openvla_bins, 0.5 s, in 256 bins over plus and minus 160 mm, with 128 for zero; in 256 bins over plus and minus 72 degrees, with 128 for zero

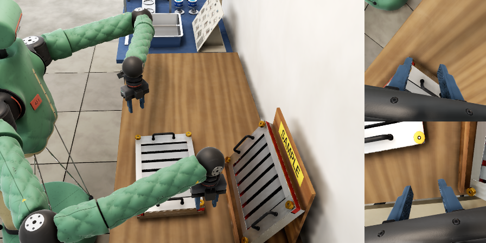R 79 275 1212, -2 75 66, 98 -11 14, 45. L -201 -61 1589, -2 75 66, 82 -36 44, 45. Base. Camera 1154, 2 -75 -66

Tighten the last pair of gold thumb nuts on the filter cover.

done
